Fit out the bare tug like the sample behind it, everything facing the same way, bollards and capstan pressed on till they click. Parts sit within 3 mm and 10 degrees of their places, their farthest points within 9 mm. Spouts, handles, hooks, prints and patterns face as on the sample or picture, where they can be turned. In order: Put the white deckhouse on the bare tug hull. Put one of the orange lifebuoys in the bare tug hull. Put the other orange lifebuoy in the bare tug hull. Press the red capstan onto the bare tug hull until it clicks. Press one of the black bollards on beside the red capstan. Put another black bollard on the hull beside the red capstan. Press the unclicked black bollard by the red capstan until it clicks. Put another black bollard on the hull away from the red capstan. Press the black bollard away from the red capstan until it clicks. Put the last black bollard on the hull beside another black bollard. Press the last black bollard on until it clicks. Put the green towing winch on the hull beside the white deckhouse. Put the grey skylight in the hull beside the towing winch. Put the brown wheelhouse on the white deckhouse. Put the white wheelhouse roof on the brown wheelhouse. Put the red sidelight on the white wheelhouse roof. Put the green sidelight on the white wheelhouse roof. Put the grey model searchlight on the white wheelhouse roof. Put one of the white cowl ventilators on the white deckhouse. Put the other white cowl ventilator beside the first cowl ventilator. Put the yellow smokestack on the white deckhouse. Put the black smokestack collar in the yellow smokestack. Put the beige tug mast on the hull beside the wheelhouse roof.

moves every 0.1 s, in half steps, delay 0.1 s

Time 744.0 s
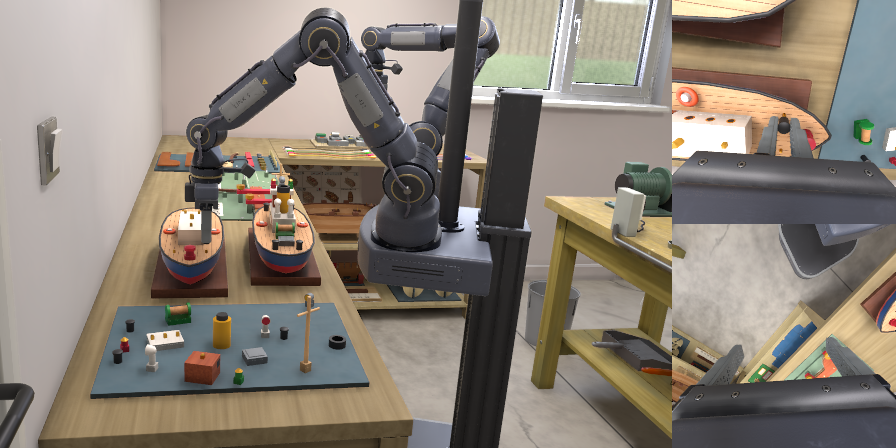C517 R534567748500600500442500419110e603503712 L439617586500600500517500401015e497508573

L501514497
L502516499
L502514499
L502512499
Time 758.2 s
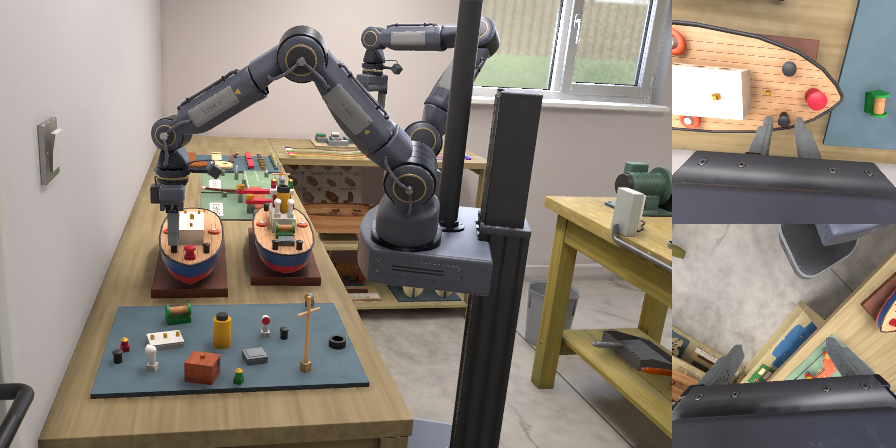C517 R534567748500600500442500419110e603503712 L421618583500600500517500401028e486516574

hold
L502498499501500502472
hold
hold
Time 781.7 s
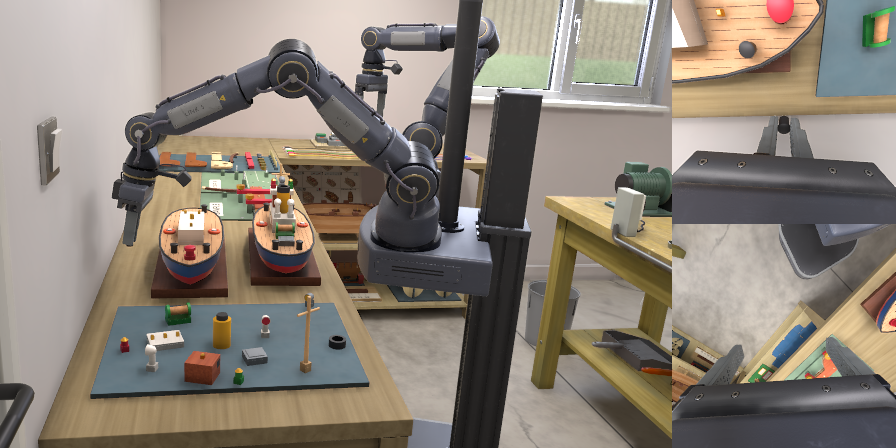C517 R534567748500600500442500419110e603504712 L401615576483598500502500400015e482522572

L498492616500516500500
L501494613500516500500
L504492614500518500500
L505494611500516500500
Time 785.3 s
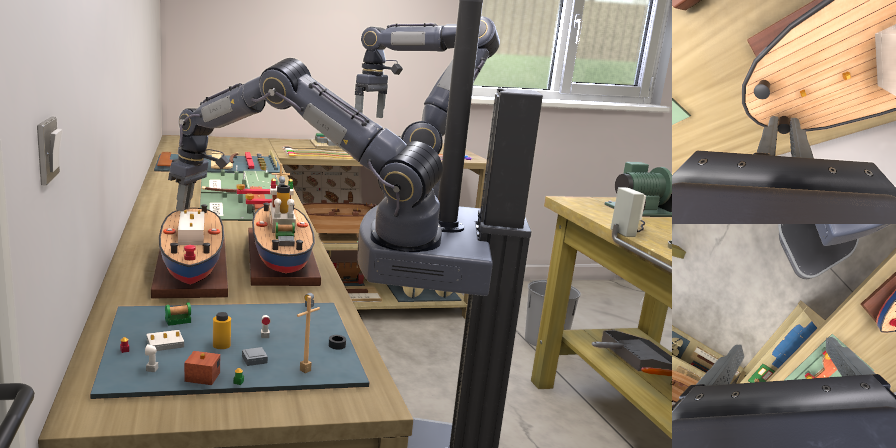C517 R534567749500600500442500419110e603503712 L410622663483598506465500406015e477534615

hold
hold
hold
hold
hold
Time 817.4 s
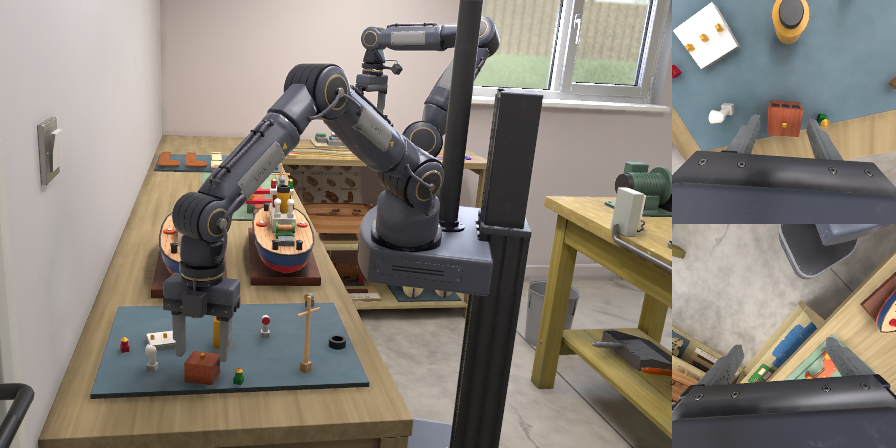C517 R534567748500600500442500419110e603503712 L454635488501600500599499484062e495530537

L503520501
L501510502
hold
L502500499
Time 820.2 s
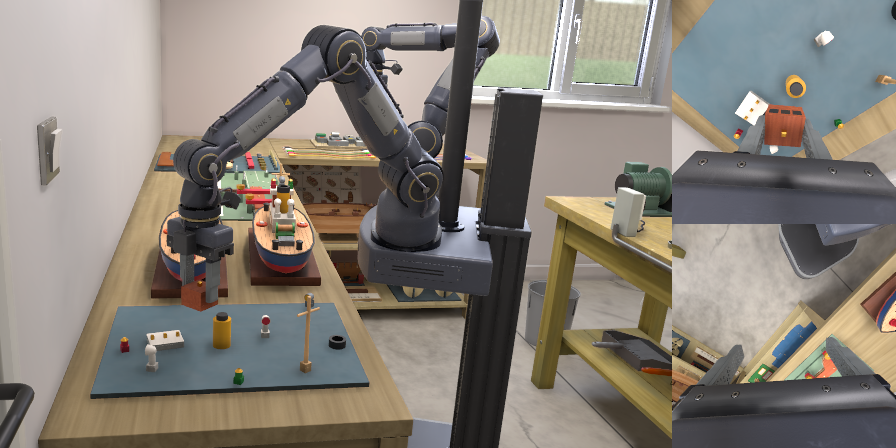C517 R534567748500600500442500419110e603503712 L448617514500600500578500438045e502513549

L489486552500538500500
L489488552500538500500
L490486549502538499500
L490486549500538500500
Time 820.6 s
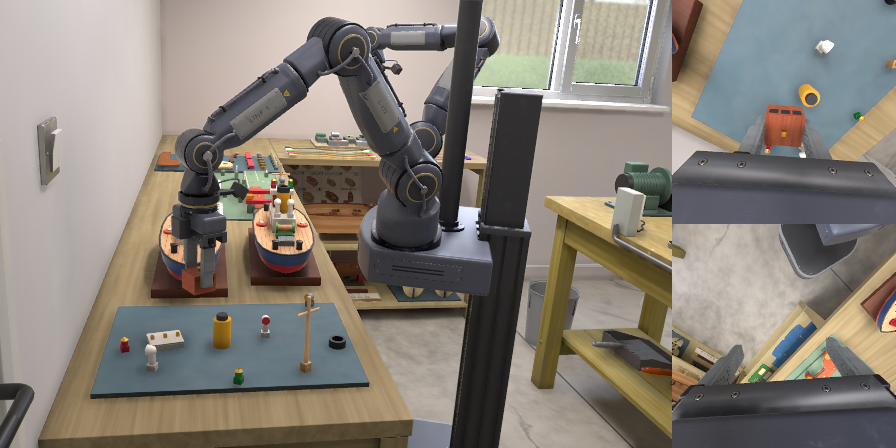C517 R534567748500600500442500419110e603503712 L446615523500600500561500421045e503511552

L490488549500538500500
L490488549500538500500
L490488547500540500500
L490488547500538500500
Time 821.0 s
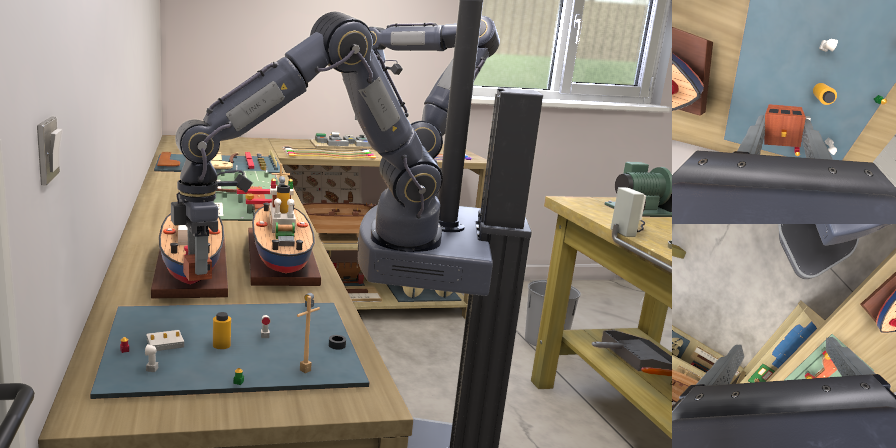C517 R534567748500600500442500419110e603503712 L443612535500600500534500406045e504509554

L491488547500538500500
L491490547502538499500
L491490545502538499500
L490490547500538500500
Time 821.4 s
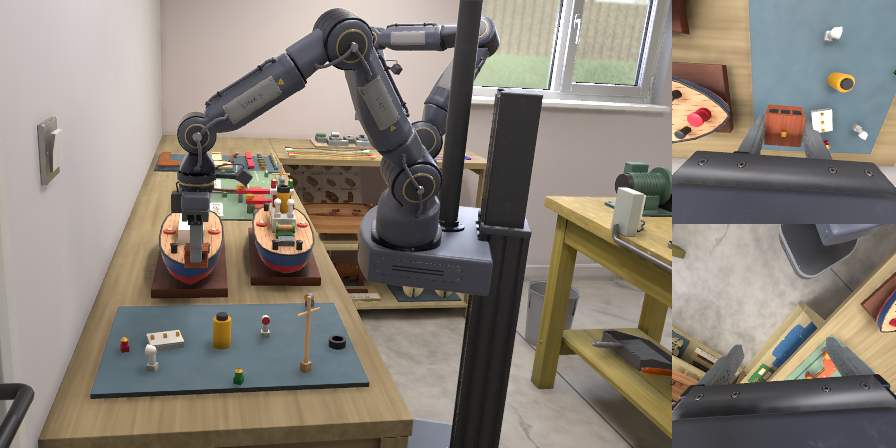C517 R534567748500600500442500419110e603503712 L441610544501600500507500400045e505508556

L491490547501540502500
L491490547501540502500
L491490545500538500500
L490490547500538500500
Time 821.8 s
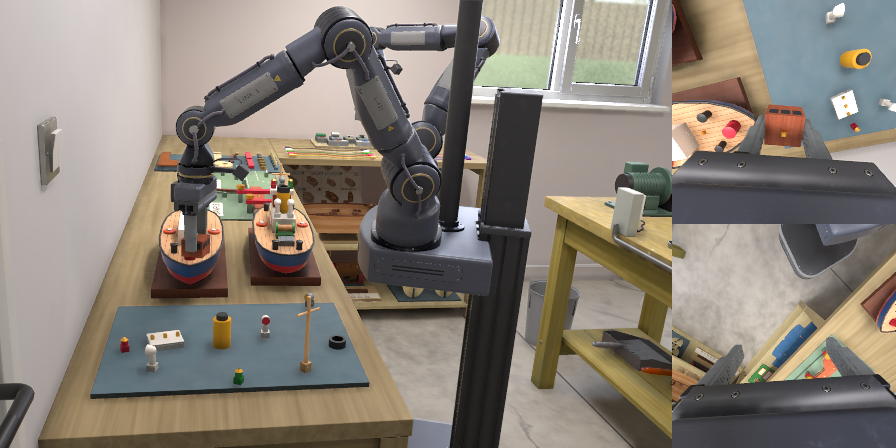C517 R534567748500600500442500419110e603503712 L439609553500600500482500402045e505507557

L489490545500538500500
L490490549500540500500
L491490547500540500500
L490490549500538500500
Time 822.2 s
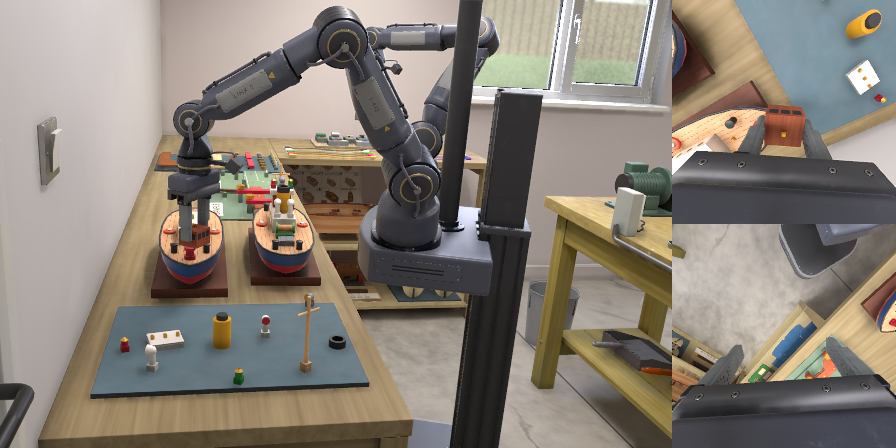C517 R534567748500600500442500419110e603503712 L437607562500600500456500410045e504507559

L490490549500538500500
L490490549500538500500
L490490549500538500500
L488490550501538502500
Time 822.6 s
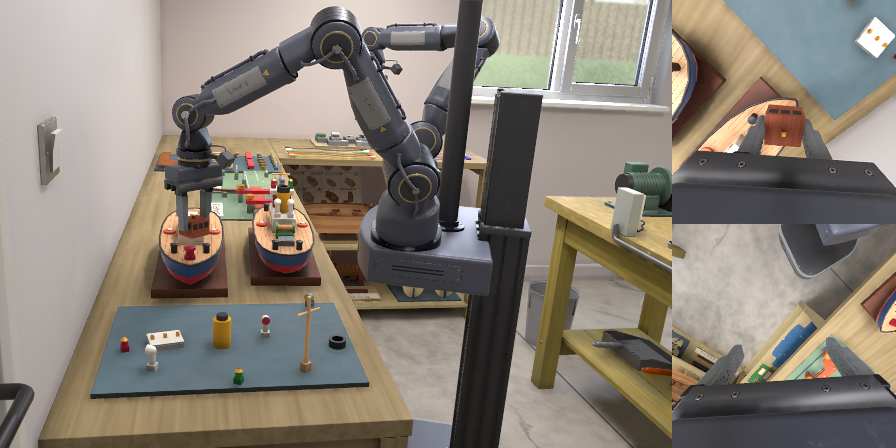C517 R534567748500600500442500419110e603503712 L435605573500600500433500426045e502508561

L488490550501538502500
L489490554502540499500
L488492556500540500500
L487492559500538500500
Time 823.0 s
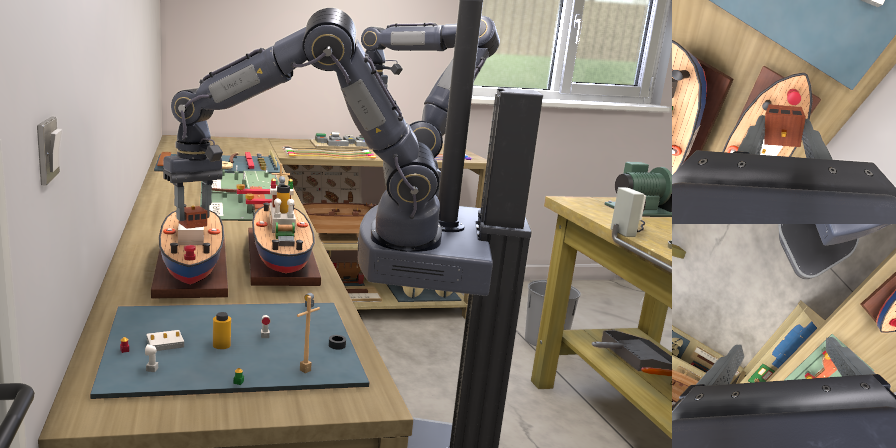C517 R534567748500600500442500419110e603503712 L432604585500600500413500450045e498509564

L487492560500538500500
L487496560500538500500
L487500559501536502500
L491504551500528500500
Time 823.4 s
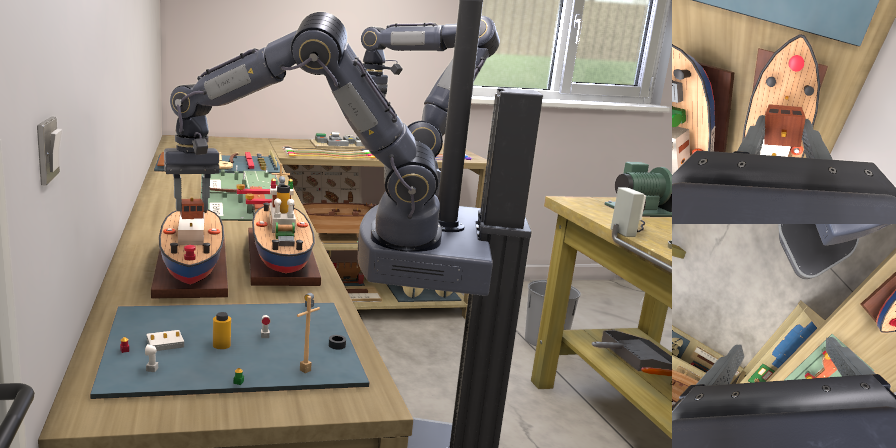C517 R534567749500600500442500419110e603503712 L429603596500600500404500473045e495511567

L492510542502516499500
L494516529500506500500
L498512513501502502500
hold
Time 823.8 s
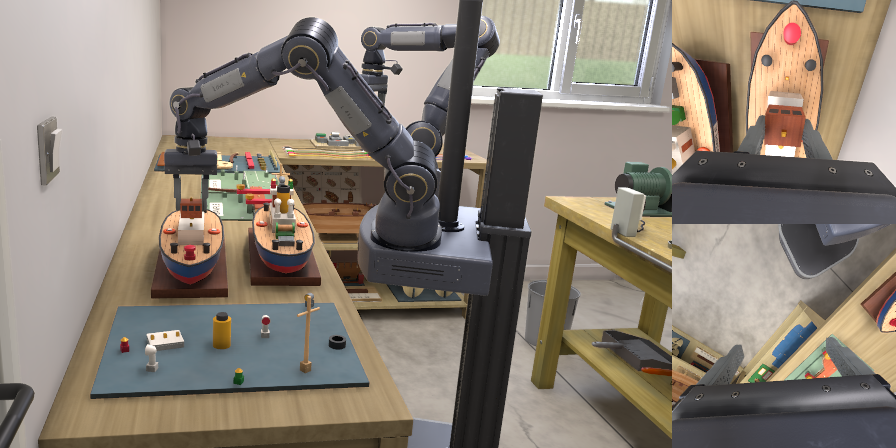C517 R534567749500600500442500419110e603503712 L427606604500600500401500483045e490513571

hold
L501498497
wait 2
L501498497
L501500497
hold
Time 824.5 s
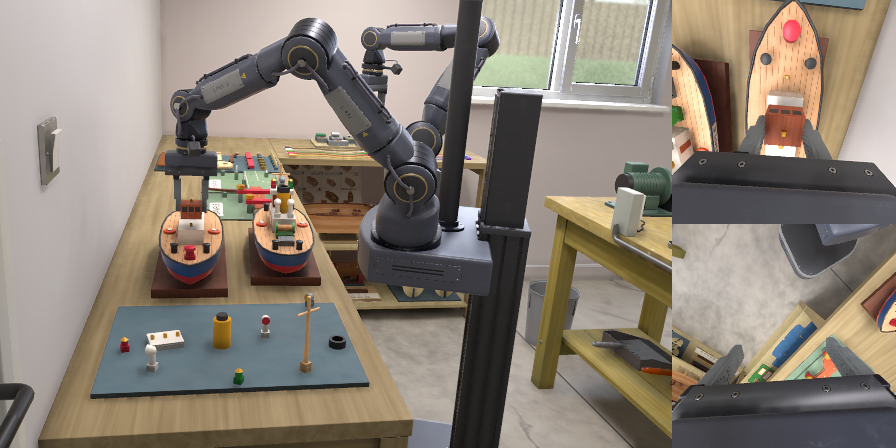C517 R534567749500600500442500419110e603503712 L427606604500600500401500483045e490513571

L501500497
hold
hold
L502504499
L502512499
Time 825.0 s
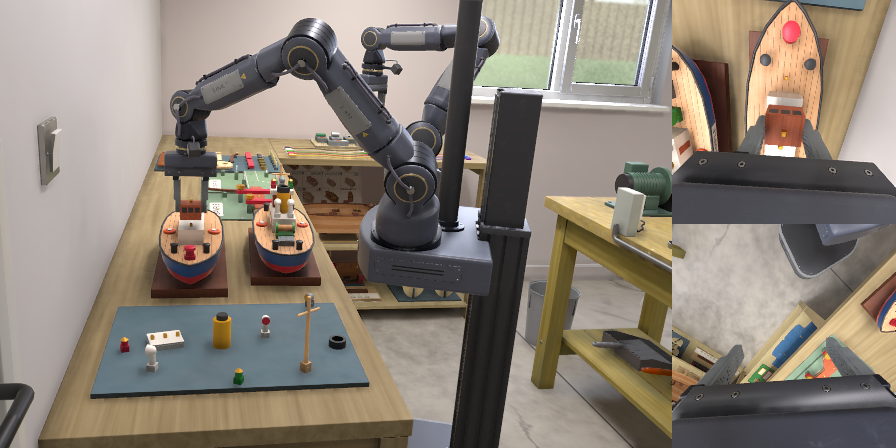C517 R534567749500600500442500419110e603503712 L427607604500600500401500483045e490514571

L502516499
L502514499
L502512499
L502510499
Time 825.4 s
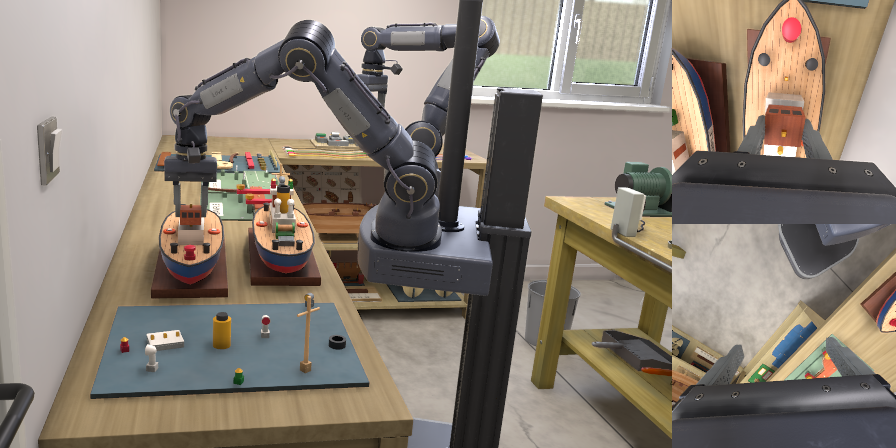C517 R534567749500600500442500419110e603503712 L427610604500600500401500483045e489514571

L502510499
L502512499
L502510499
L502506499
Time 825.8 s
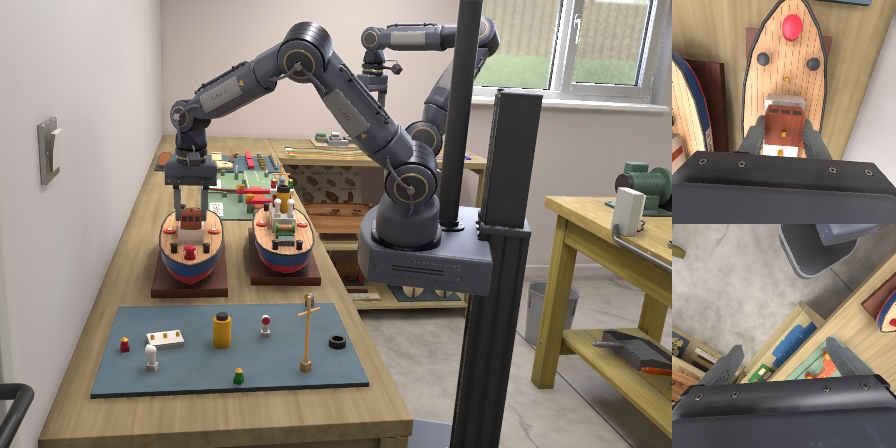C517 R534567749500600500442500419110e603503712 L427612604500600500401500483045e488515571

L502506499500500500500
hold
hold
L501502497
L501500497500500500512
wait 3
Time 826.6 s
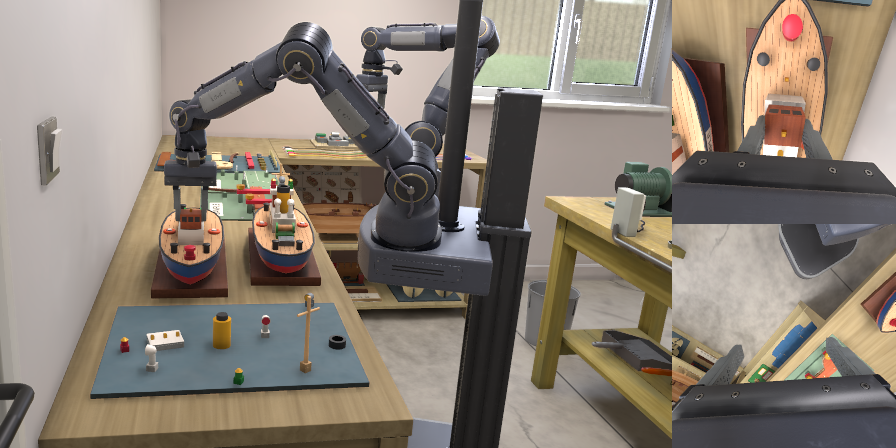C517 R534567749500600500442500419110e603503712 L427612604500600500401500483045e488516571

L502500499
hold
L504496501
L502488499
L502478499
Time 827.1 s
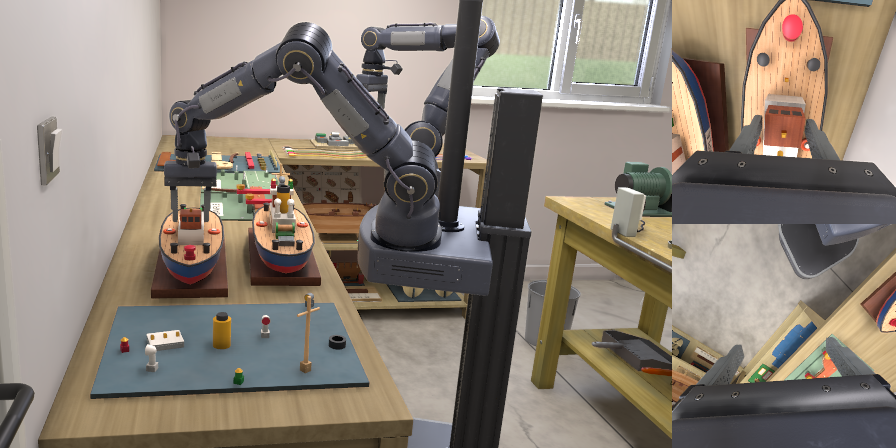C517 R534567749500600500442500419110e603503712 L427612604500600500401500483057e488515571

L502466499
L503456495500498500500
L503454470500490500500
L505462442500478500507
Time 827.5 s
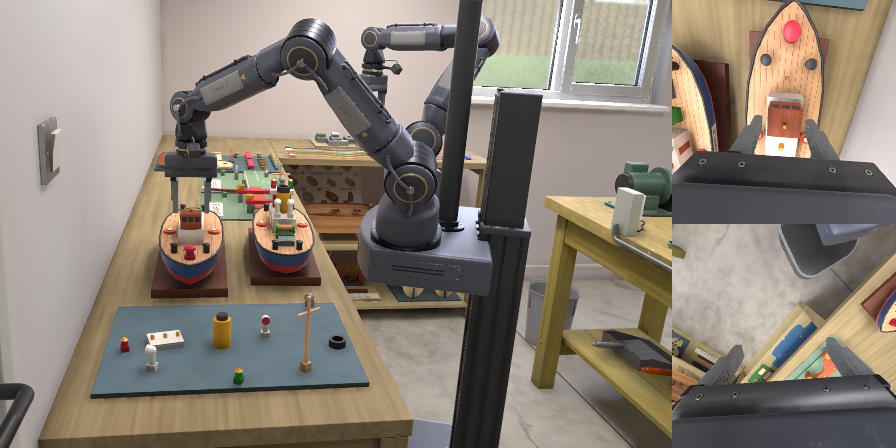C517 R534567749500600500442500419110e603503712 L427604603500600500402500482057e491512570

L507480422500468500500
L508502424500464500500
L506514425500460500500
L506518431500460500500
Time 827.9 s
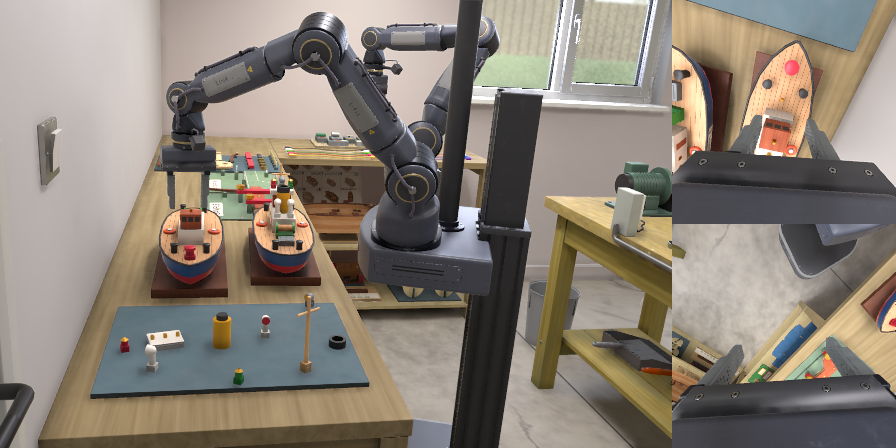C517 R534567748500600500442500419110e603503712 L428602588500600500408500460064e496510565

L506518433500460500500
L508520437500460500500
L506520439500460500500
L506520439498460501500
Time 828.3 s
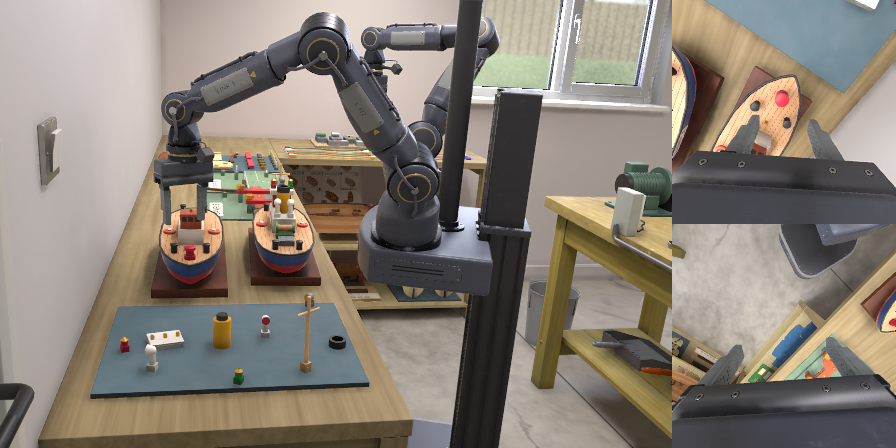C517 R534567748500600500442500419110e603503712 L429605577500600500421501439064e497511562

L507518441498460501500
L508518443500460500500
L507520441501460502500
L505520442501460502500
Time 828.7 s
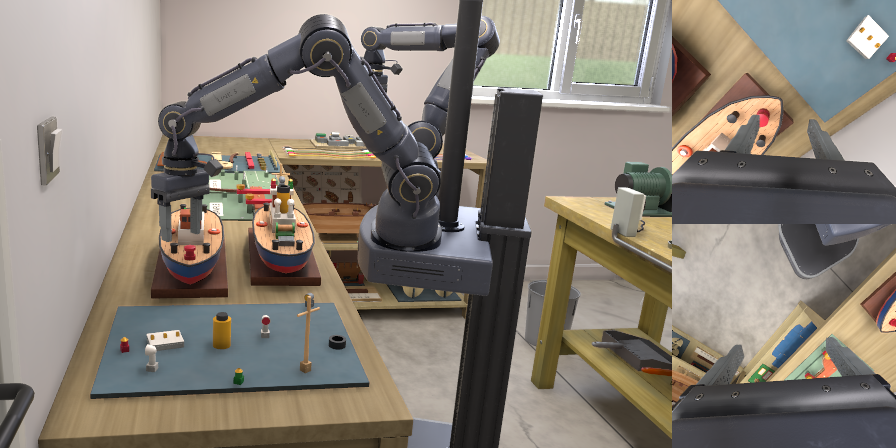C517 R534567749500600500442500419110e603503712 L430610563500600500445500416064e497512559

L508520443500460500500
L507522441500460500500e496514480
L507522441500460500500
L505522442500460500500
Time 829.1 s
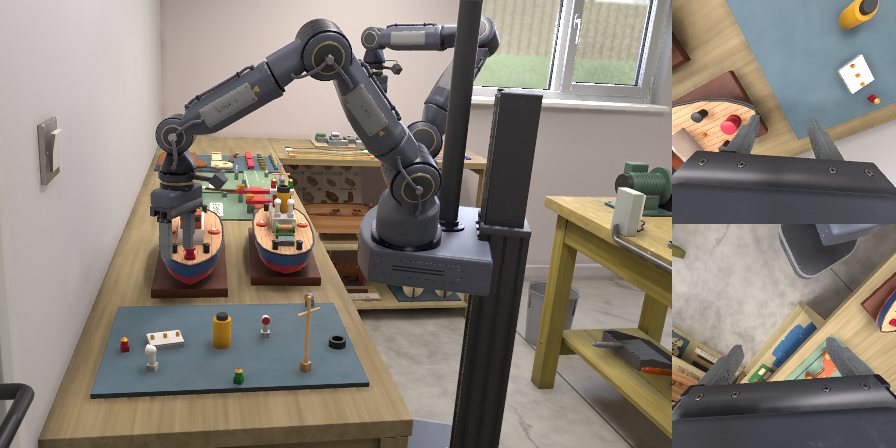C517 R534567748500600500442500419110e603503712 L431615551500600500471500404064e496514556

L506524439500460500500
L506526439500460500500
L506524437498460501500
L508528437498460501500
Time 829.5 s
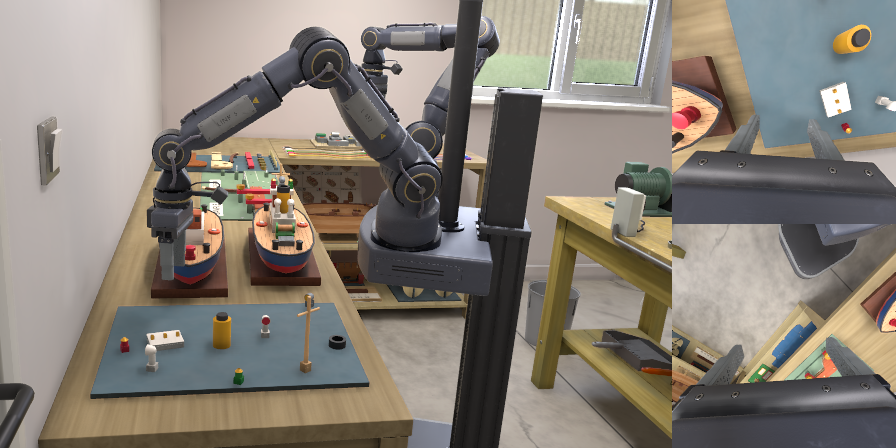C517 R534567748500600500442500419110e603503712 L431620538500600500500500400064e494518553

L508530431500460500500
L507536429500460500500
L508538431500464500500
L508542437500470500500
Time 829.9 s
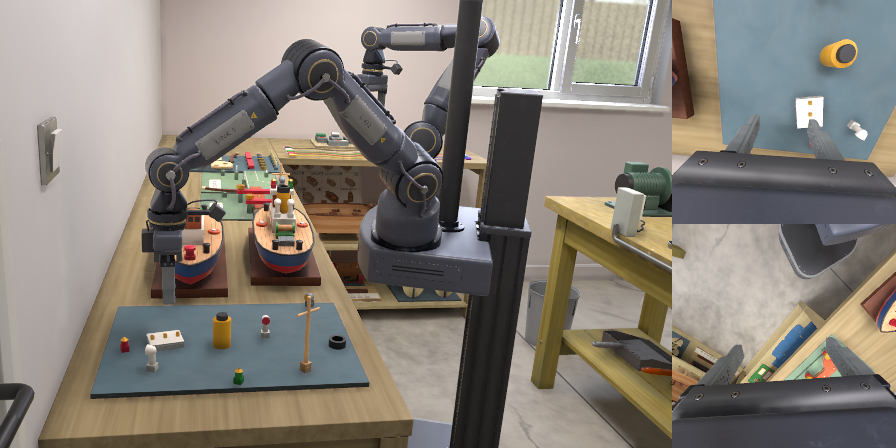C517 R534567748500600500442500419110e603503712 L432627524501600500528500404064e491525548

L505538455501482502500
L504534472
L502518487
L503506497498500501500
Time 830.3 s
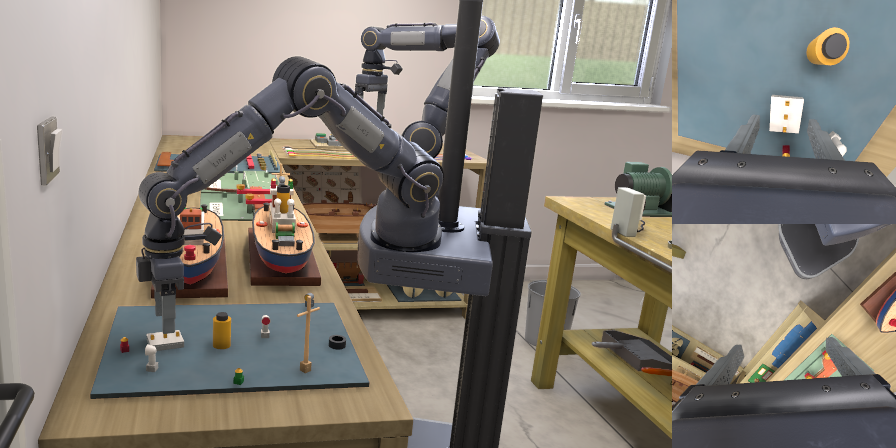C517 R534567748500600500442500419110e603503712 L433635516500600501539501408064e489530544

hold
hold
hold
hold
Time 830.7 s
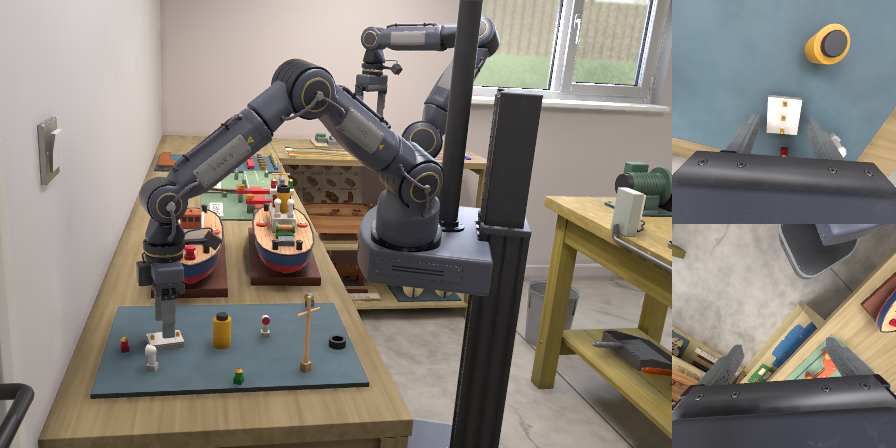C517 R534567748500600500442500419110e603503712 L433635515500600500539500408064e489530545

hold
L503496501
hold
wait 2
L503516501
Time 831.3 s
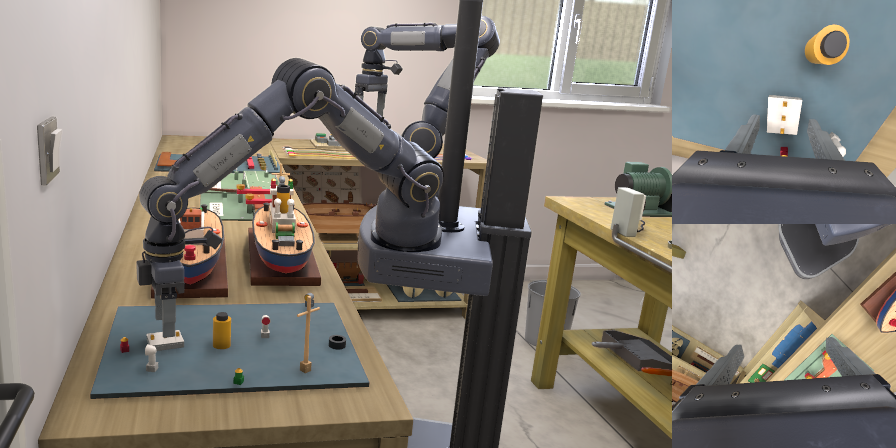C517 R534567748500600500442500419110e603503712 L433635516500600500539500408064e489530545

L501532502
L501534502
L502524499
L502514499
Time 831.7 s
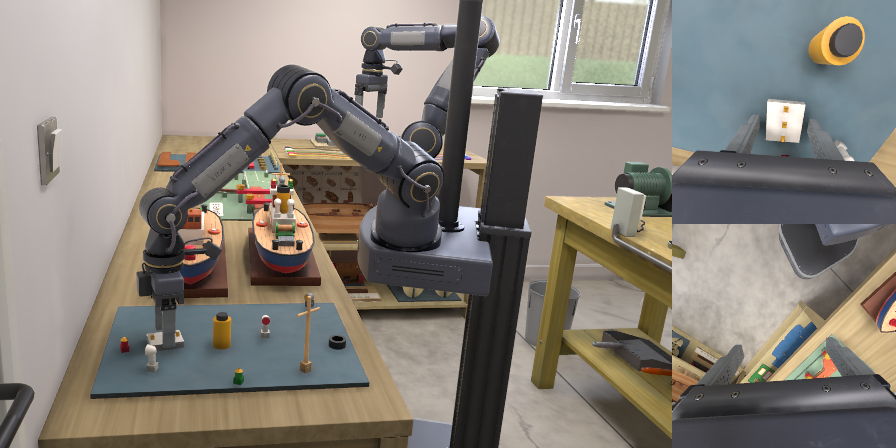C517 R534567748500600500442500419110e603503712 L433641516500600500539500408064e487533544

L503508501
hold
L503500501
hold
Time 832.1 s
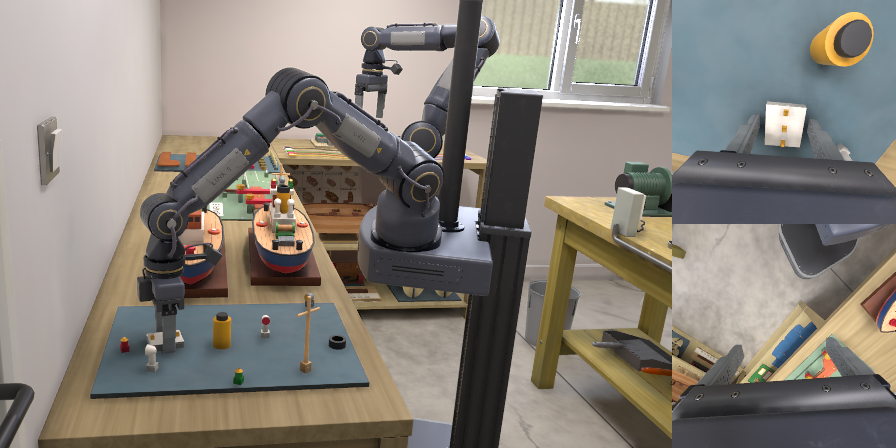C517 R534567748500600500442500419110e603503712 L433643516500600500539500408064e486534544

L502498499500500500460
L502498499500500500460
L503498501500500500460
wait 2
L502498499500500500460
L502498499500500500490
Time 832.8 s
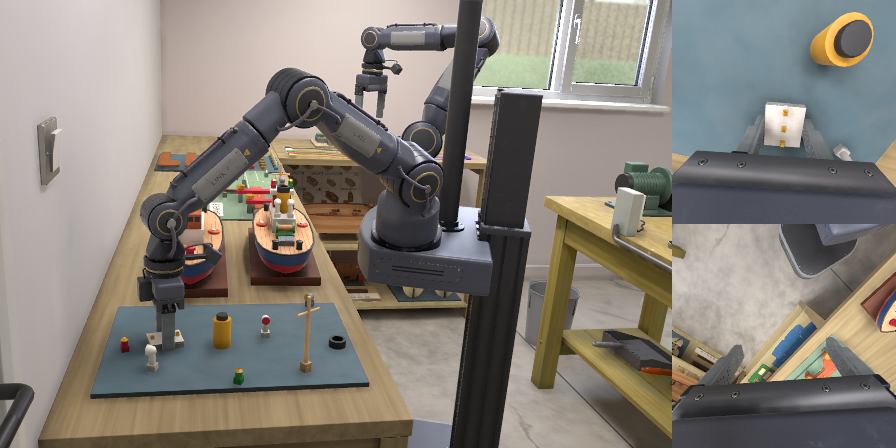C517 R534567748500600500442500419110e603503712 L433643516500600500539500408047e486534544

L502498499500500500490
L502498499500500500490
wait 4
L501480504
L500460508
L500436527500502500500
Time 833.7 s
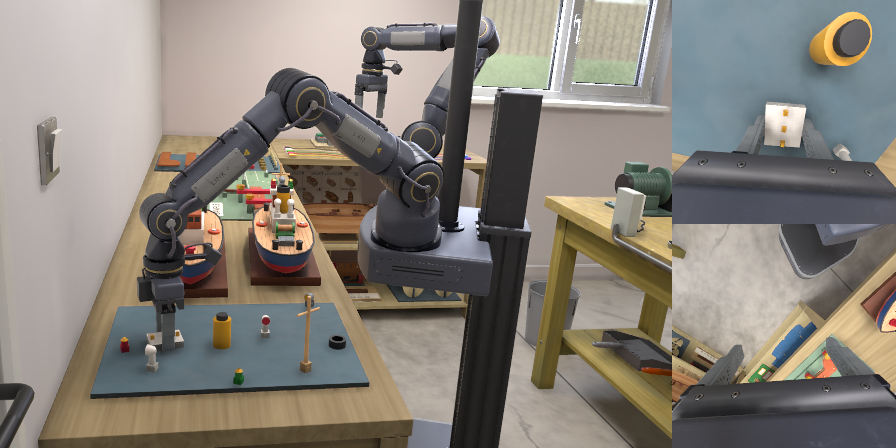C517 R534567748500600500442500419110e603503712 L433640516500600500539500408047e487532545

L500426546
L495420566500504500500
L497426578500506500500
L496434589500506500500
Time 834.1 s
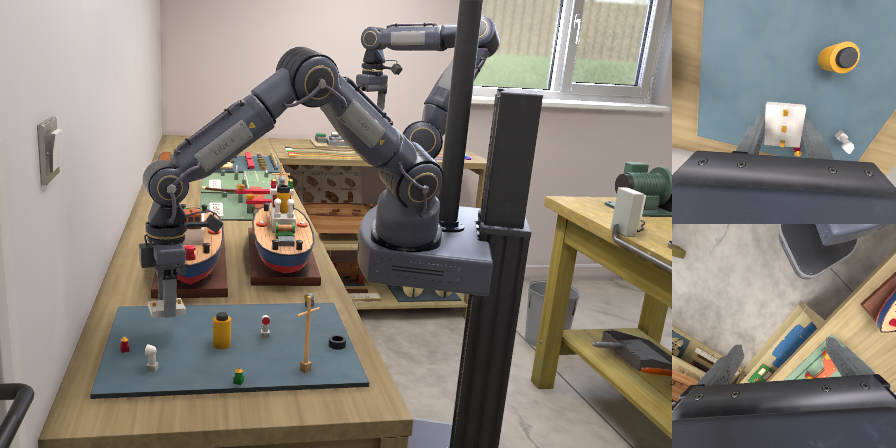C517 R534567748500600500442500419110e603503712 L432628524500600500537500407047e491523549

L495442594500506500500
L495448598502508499500
L495454598502508499500
L495458600500508500500
